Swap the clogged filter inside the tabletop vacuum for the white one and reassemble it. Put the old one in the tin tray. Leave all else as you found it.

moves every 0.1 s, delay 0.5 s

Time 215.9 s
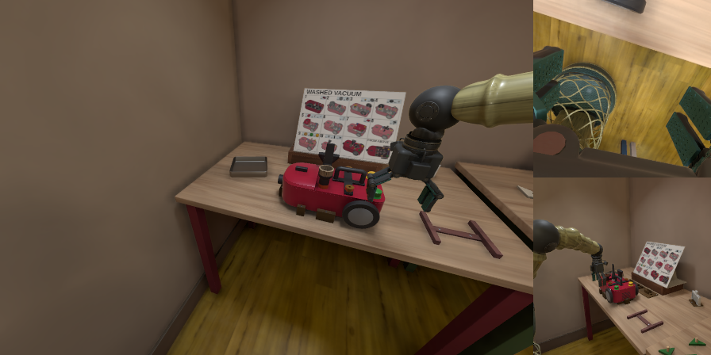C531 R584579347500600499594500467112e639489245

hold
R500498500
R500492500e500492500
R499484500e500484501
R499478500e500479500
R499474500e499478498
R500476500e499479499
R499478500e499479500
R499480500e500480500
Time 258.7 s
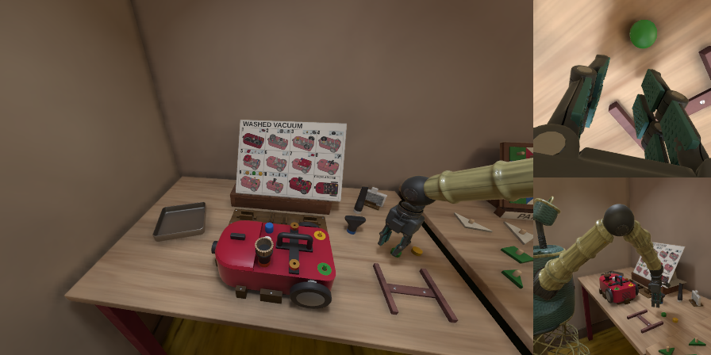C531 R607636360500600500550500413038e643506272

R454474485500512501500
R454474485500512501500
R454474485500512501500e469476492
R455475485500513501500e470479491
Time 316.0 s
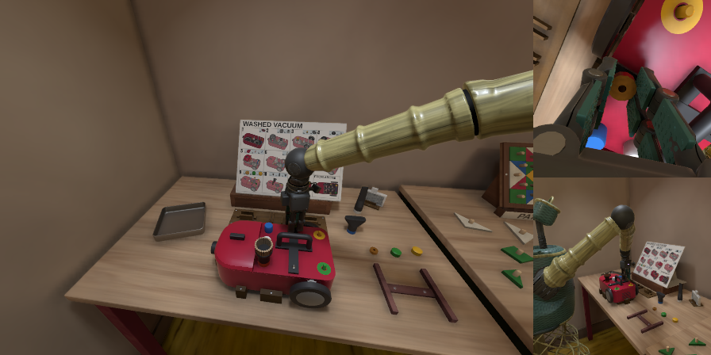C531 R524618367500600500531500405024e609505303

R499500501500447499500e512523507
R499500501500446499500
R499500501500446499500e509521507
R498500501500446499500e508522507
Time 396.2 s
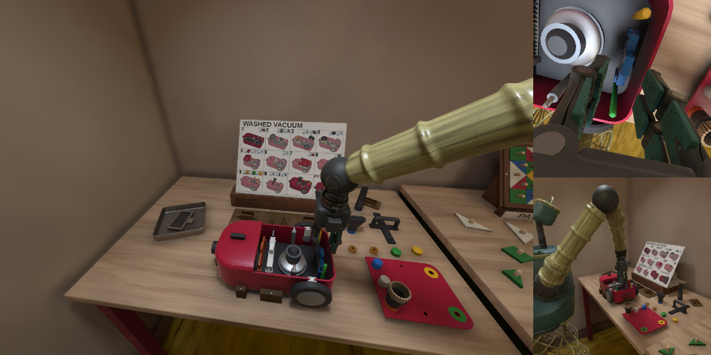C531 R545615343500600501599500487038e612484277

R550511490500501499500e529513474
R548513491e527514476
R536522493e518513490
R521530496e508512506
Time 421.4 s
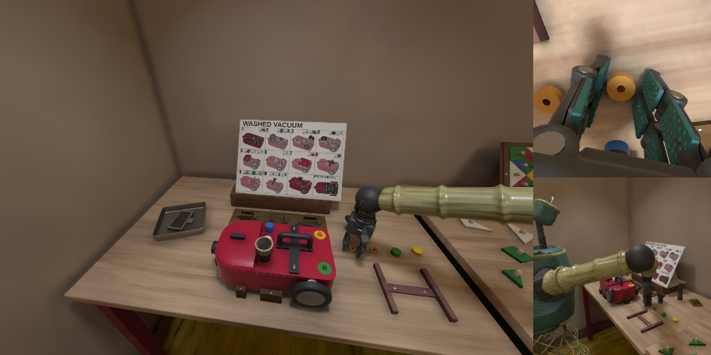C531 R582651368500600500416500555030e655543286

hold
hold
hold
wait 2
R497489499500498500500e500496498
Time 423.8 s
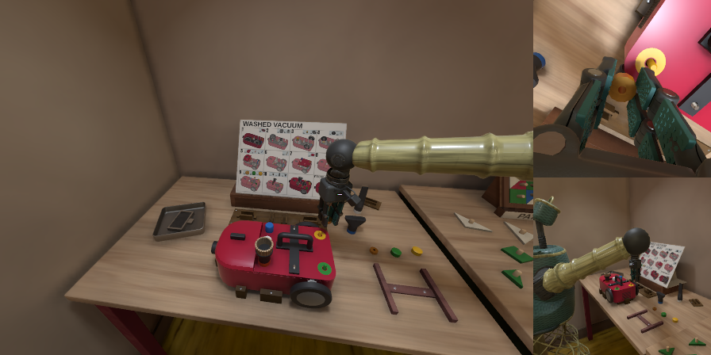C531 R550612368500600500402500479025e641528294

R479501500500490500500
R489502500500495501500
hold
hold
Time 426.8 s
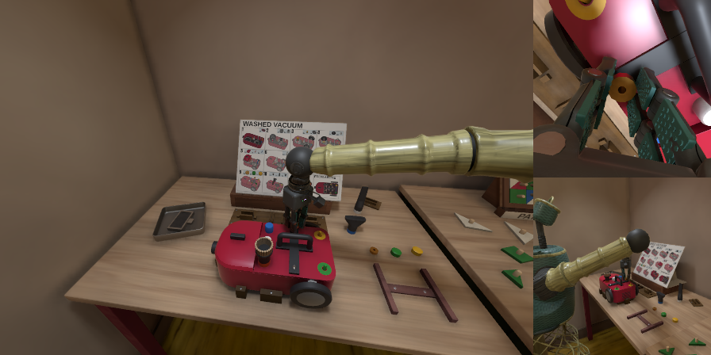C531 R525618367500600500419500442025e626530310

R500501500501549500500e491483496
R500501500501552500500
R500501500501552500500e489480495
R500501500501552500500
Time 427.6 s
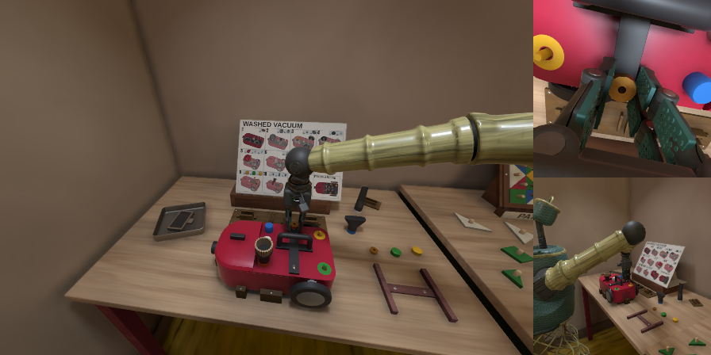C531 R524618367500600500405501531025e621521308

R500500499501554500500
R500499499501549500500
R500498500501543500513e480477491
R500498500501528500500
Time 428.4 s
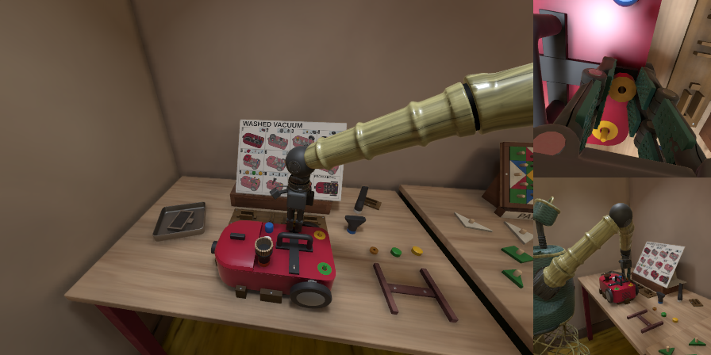C531 R524617367500600499533501594025e605500301

R501500500500449499500e523526509
R499500499500446500500
R500500500500446500500e521527508
R500500500500446499500
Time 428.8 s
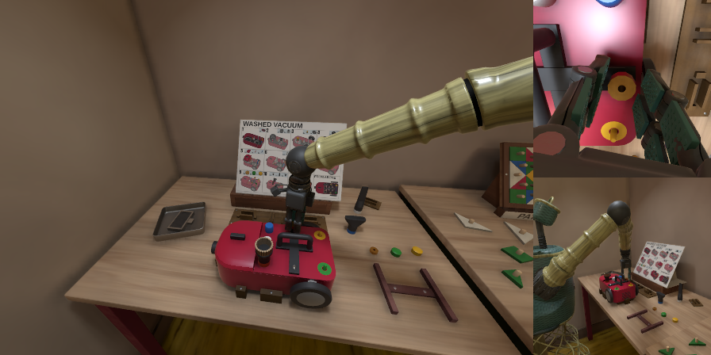C531 R524617367500600500535500594038e603497300

R499500500499445500500e516525508
R499500500499447500500e515525507
R500501501500448500500
R500501500500448500500e512522505
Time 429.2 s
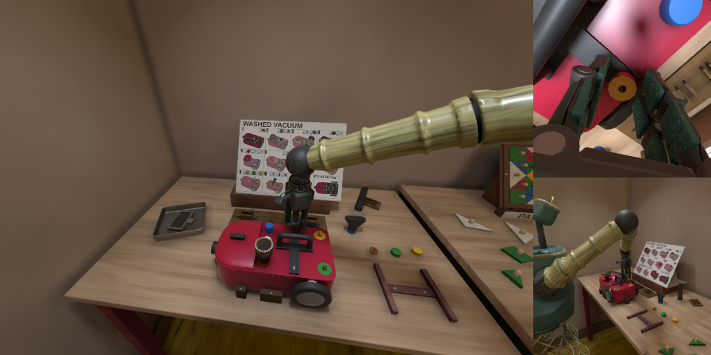C531 R524617367500600500460500591038e613508304

R499500500500448499500
R499500500500451500500e509519505
R499500500500456500500
R500500500500470500500e506513503
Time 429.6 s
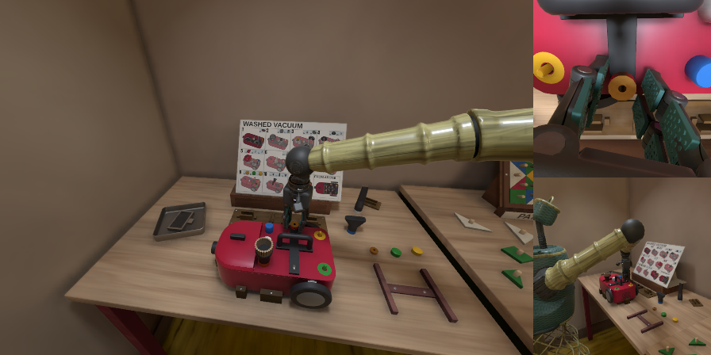C531 R524617367500600500403500523038e621521307

R500500500500486500500
hold
hold
R499500499500501500480
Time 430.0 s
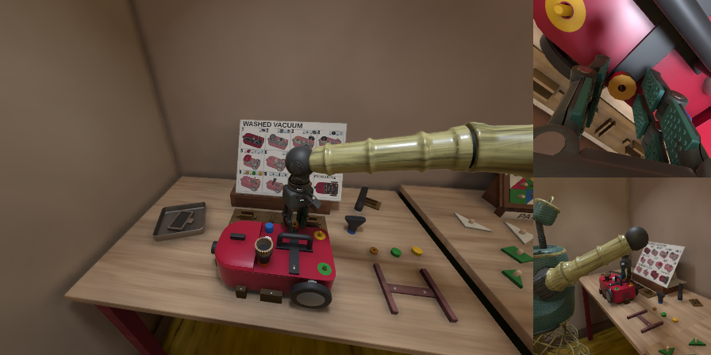C531 R524617367500600500409500459038e624527309

hold
R499500500500503500500
R500500500500516500500
R500500500500531500500e494489498
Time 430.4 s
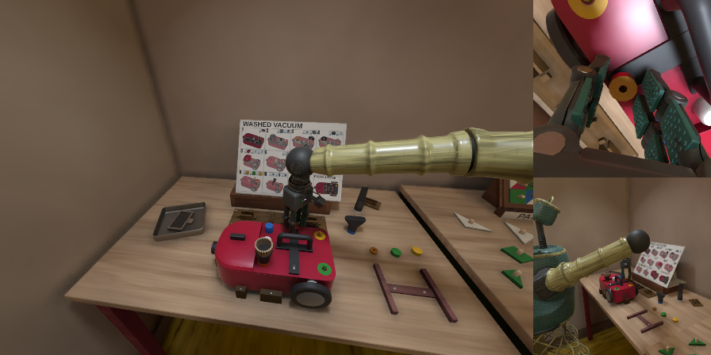C531 R525618367500600500419500441038e626531310

R500500500500543500500
R500500500500550500490e491482496
R500500500500553500500
R500500500500553500500e489480495
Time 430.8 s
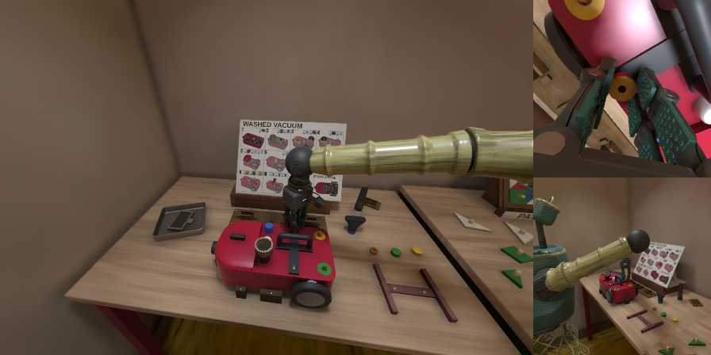C531 R524618367500600500413500450025e625529310

R500500500501554500500
R500500500501553500500e487478494
R499500500501553501500
R499500500501553500500e483476492
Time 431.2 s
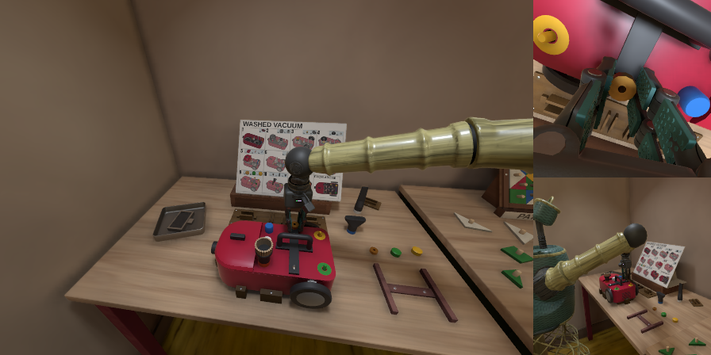C531 R524618367500600500400500510025e623524308

R499500500501553500500
R500500500501554500500e480474491
R500500500501553500500
R500500500501553500500e475473490
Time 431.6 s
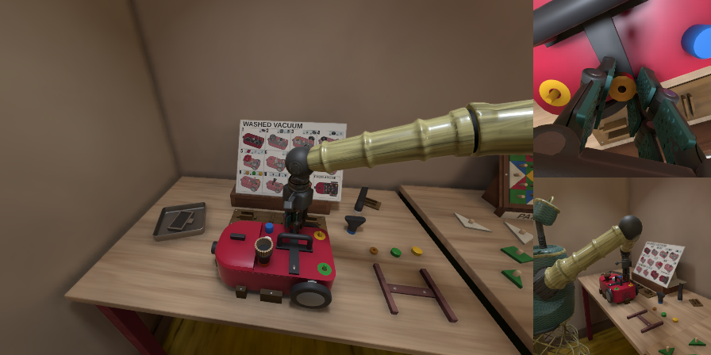C531 R524618367500600499447501585025e615512305

R500500500501553500500
R500500500501553500500e469473489
R500500500501553500500
R500500500501553499500e463474489
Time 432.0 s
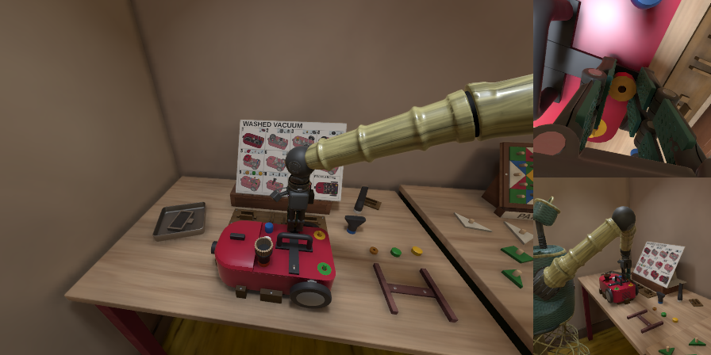C531 R524618367500600499516501599025e609504303

R500500500501553499500
R500500500501552500500
R500500500501553500500e456479488
R500500500501553499500
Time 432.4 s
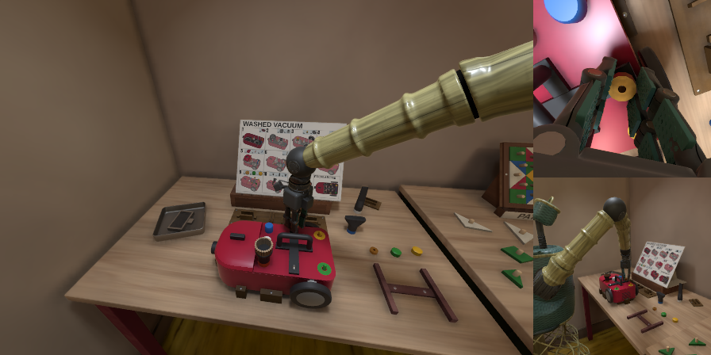C531 R524618367499600499582501557025e597493299

R501500500501553499500
R501500500501553500500e454487488
R501500500501553500500
R500500500501552499500
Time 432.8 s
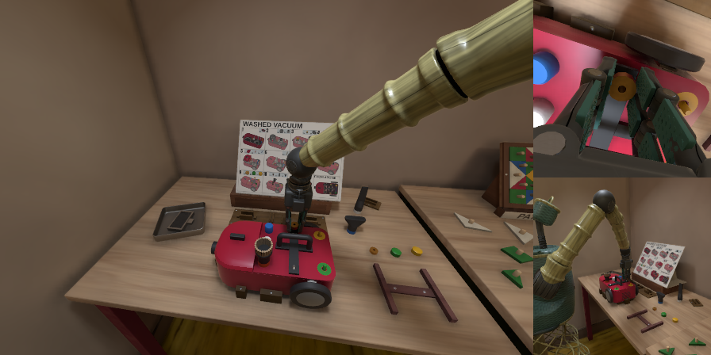C531 R524618367499600499598501479025e580482294

R500500500501547500500e464496492
R500500500501537500513e484499496
R501500500501521500500
R500500500500504500500
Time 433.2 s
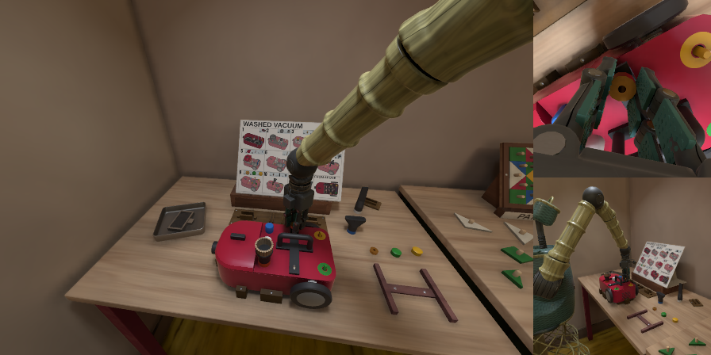C531 R524618367499600500552500415025e561475289

R499499499500484499500
R500500500500469499500e528502506
R500500500500457500500
R500501500500450500500
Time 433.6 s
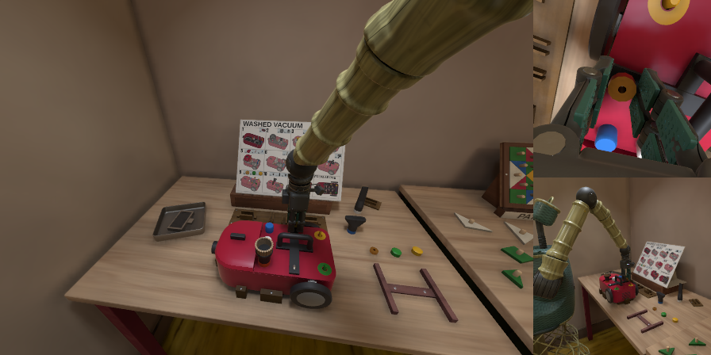C531 R524618367500600500491500400038e546473286

R500500500500447500500e547512511
R499500500499447500500
R500500500500448500500e546517512
R500500500500447500500
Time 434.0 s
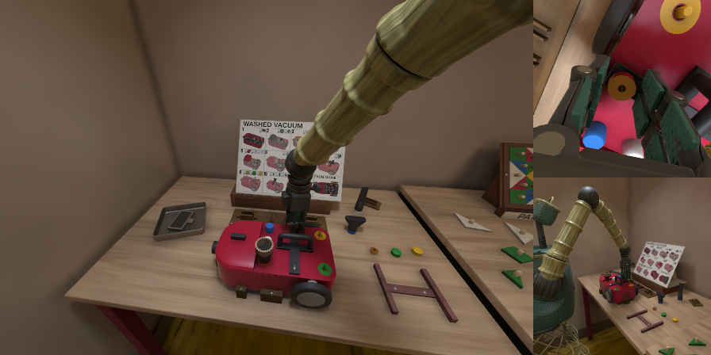C531 R525618367500600500521500402038e552474287

R500500500500447499500e542522512
R499501500500447499500
R499501500499447500500
R500500500499448500500e536526511
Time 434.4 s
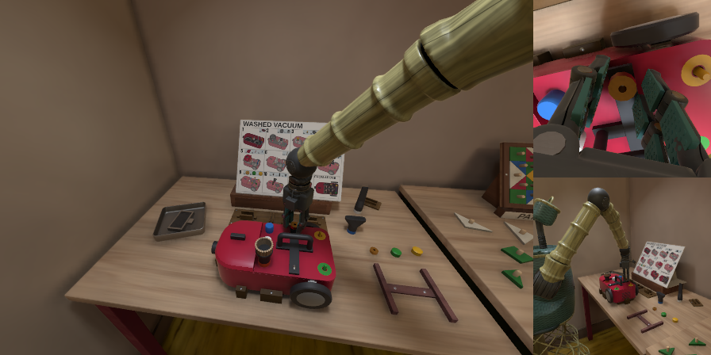C531 R524618367500600500585500448038e571478292

R500500500500447500500
R500500500500447500500e530527510
R499500500500447500500
R499501500500447500500e525527510
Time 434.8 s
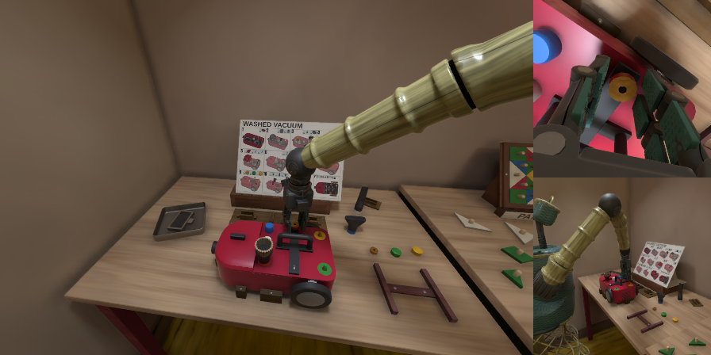C531 R524618367500600500597500526038e590487296

R499500500500447499500
R500500500500447499500e520526508
R499500500500447500500
R500501500499447500500e518526507
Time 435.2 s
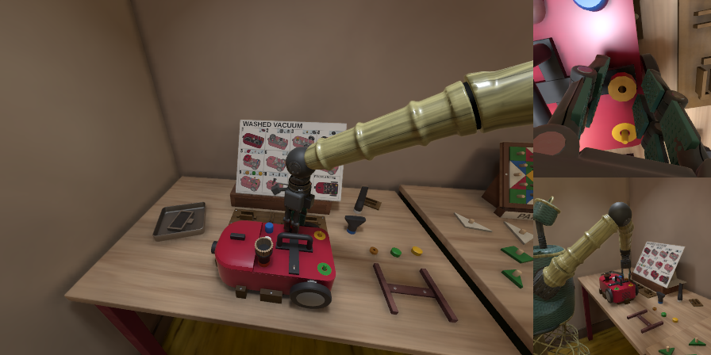C531 R524618367500600500538500592038e607502302

R500500500500447500500
R499500500500447500500e513523506
R499500499500447499500
R500501500500448499500e511522506
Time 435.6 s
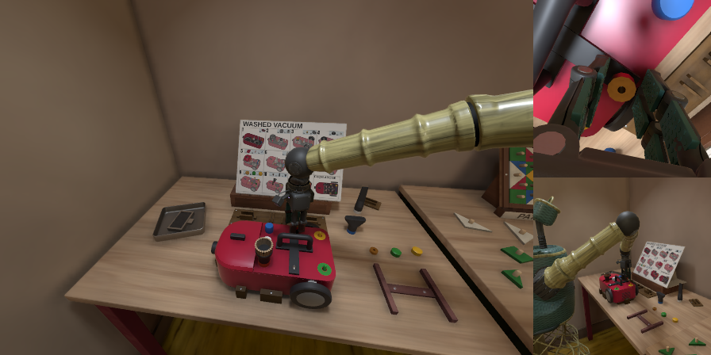C531 R524618367500600500469500595038e614510305

R499500500500447500500
R500500500499448500500e509520505
R500500500500454500500
R499500500500463500500e505514503
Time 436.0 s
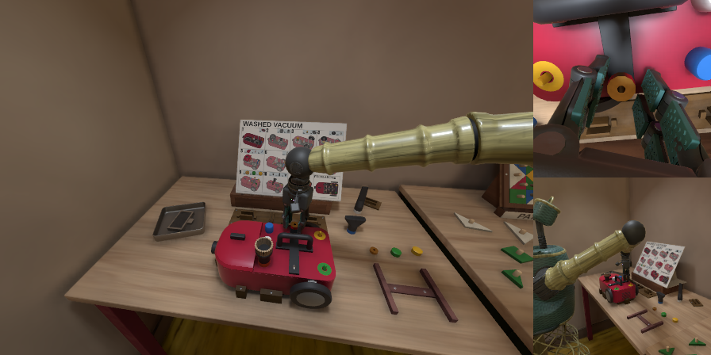C531 R524618367501600500406500534038e622522308

R499500500500478500500
hold
hold
hold
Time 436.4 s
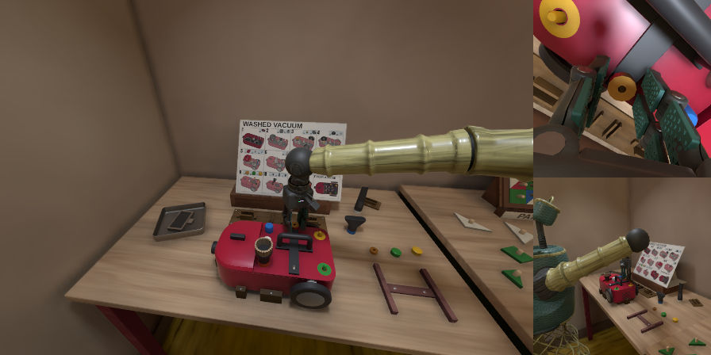C531 R524618367500600500409500459038e626531310

R500500500500500500480
R500500500500503500500
R500500500500516500500
R499500499500531500500e495489498
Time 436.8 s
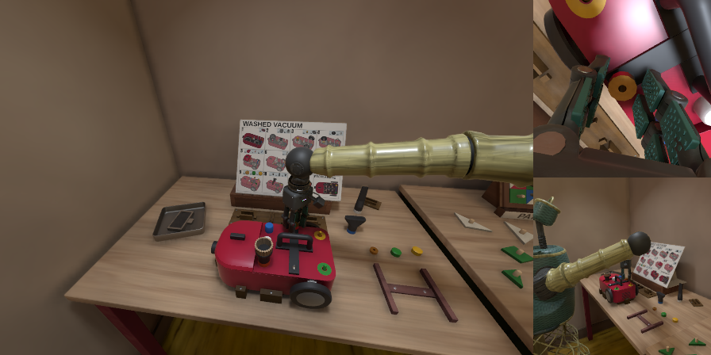C531 R524618367500600500418500442038e627533310

R499500499500543500500e494486497
R499500499500550500500
R499500499500553500490e490481496
R499500499500553500500
R500500500500553500500e489480495
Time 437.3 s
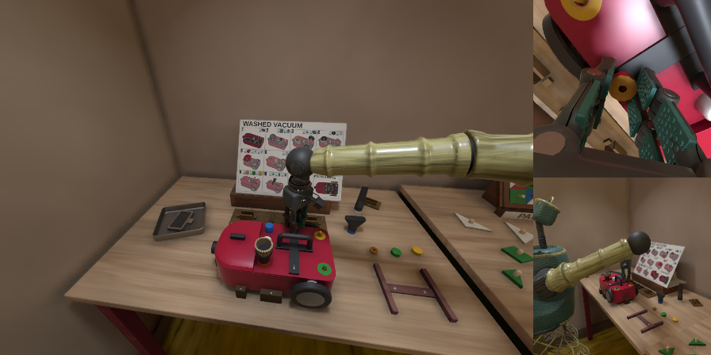C531 R524618367500600500413500451026e626532310

R500500500500553500500
R499500500500553501500e487478494
R499500500501553501500e487478494
R499500500501553500500
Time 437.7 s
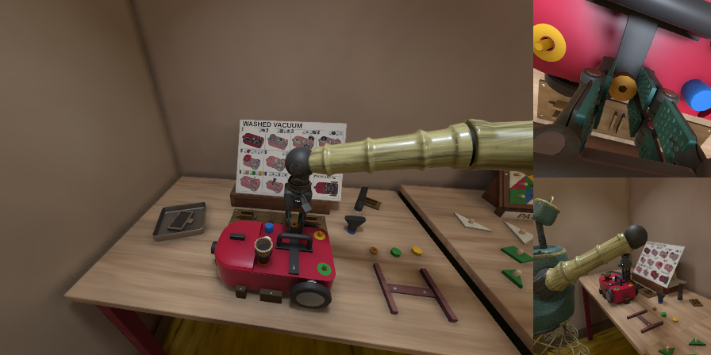C531 R524618367500600500402500521026e623524309

R499500500501554501500e482476492
R499500500501553501500
R500500500501553500500e478474491
R500500500501553500500
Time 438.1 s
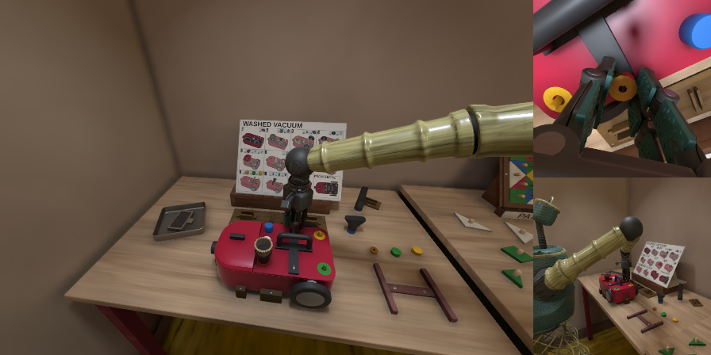C531 R524618367500600499448501585025e617515306

R500500501501553500500e473473490
R500500501501553500500
R500500501501553500500e467474489
R501500501501553499500
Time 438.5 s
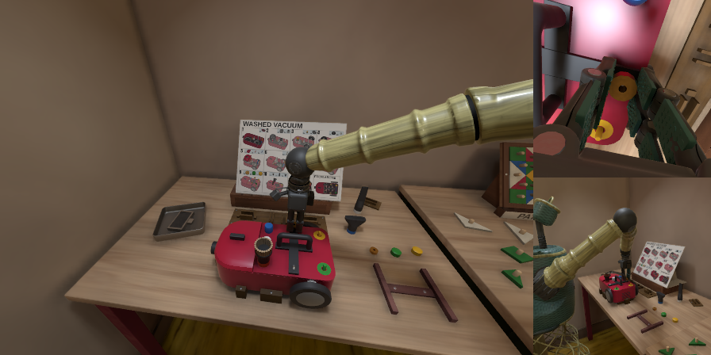C531 R524618367500600499536501593025e606502302

R501500501501553499500e461476488
R501500500501553500500
R501500500501553500500
R500500500501553499500e454480488
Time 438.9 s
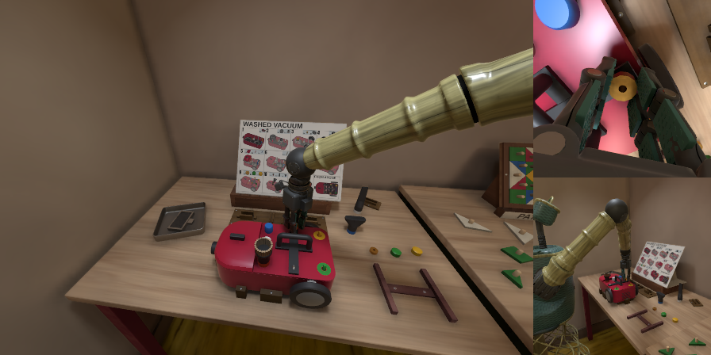C531 R524618367499600499588501547025e597493299

R500500500501553499500
R501500500501553500500
R501500500501552500500e453489489
R501500500501546500500
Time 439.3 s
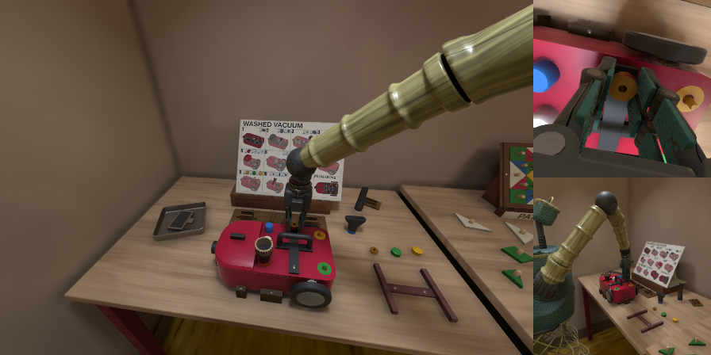C531 R524618367499600499595501469025e581483294

R501500500501538500512
R501500499501522499500
R501500499501504499500
R500500499500484500500e515501503
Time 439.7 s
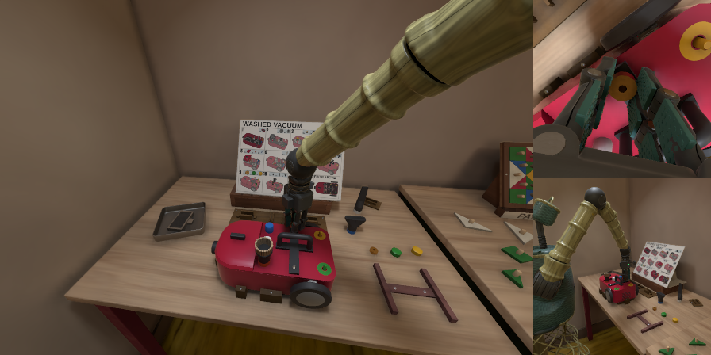C531 R524618367499600500542500409025e562476290

R500499500500468500500
R500500500500457500500e539506509
R499500500500450500500
R500500500500447499500e547513511
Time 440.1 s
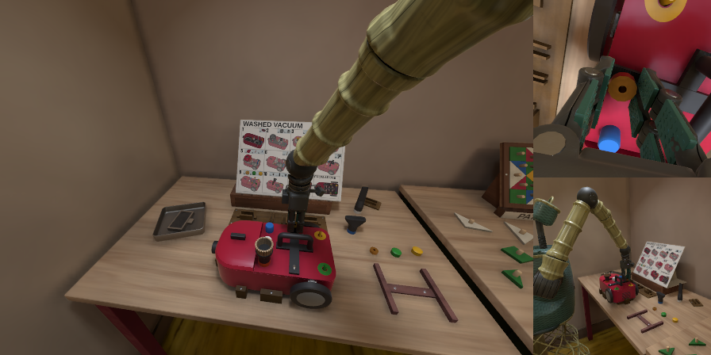C531 R525618367500600500489500401037e547473287

R500500500500447499500
R500500500499448500500
R499500500499448500500e543520512
R499501500500447500500
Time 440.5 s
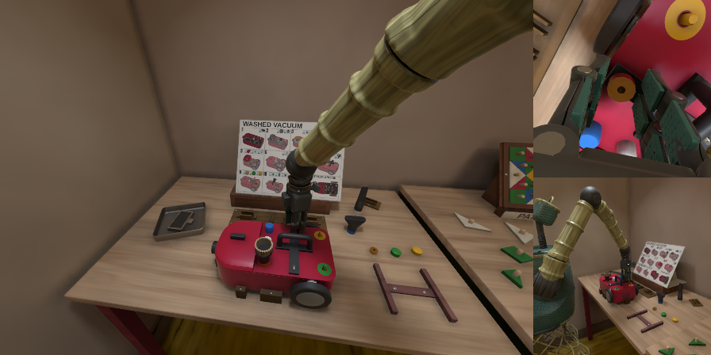C531 R524618366500600500530500405038e558475289

R500501500500447500500e540524512
R500500500500448499500
R500500500500447499500e535527511
R499500500499447500500
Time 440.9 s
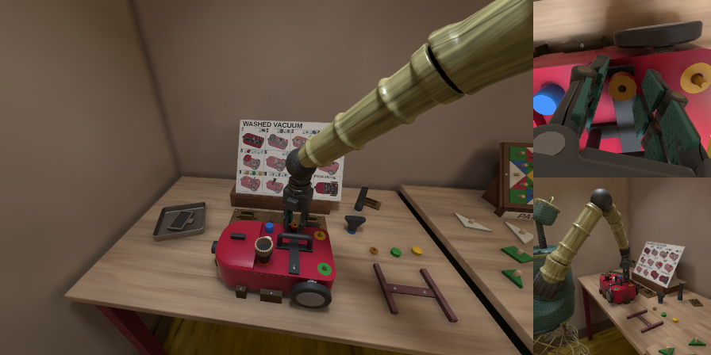C531 R524618367500600500594500465038e583483295

R500501500499447500500
R500501500500447500500e526527509
R499500500500447500500
R499500500500447500500e522526509
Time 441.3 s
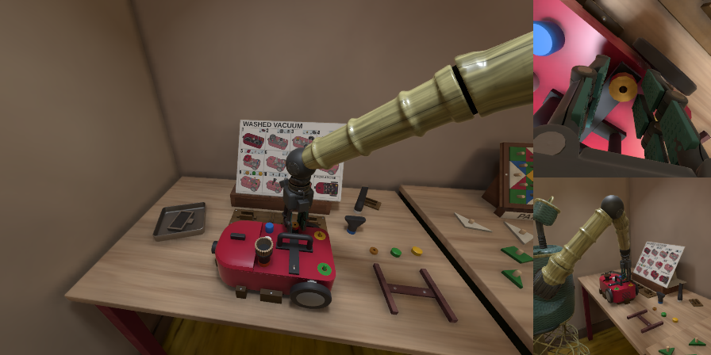C531 R524618367500600500590500544038e599494299

R500500500500447500500
R500501500500448499500e517525507
R499500500500447499500
R499500500500447500500e514524507
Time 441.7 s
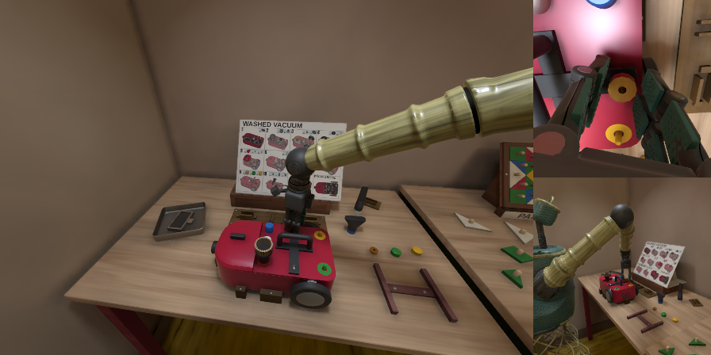C531 R524618367500600500539500592038e608503303

R499500500500447500500
R500501499500446500500e511522506
R500500499500447499500e511523505
R500500500500447499500
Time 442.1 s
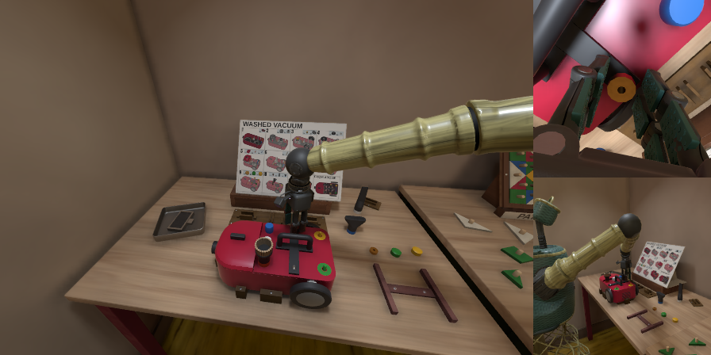C531 R524618367500600500451500587038e618516307

R500500500499448500500e508519505
R499500500499454500500
R499500501500462500500e505514503
R499500500500478500500
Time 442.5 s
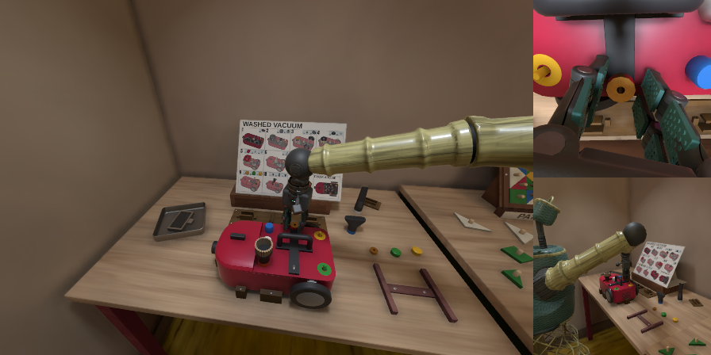C531 R524618367500600500403500524038e624526309

R500500500500493500500
hold
hold
R500500500500500500480
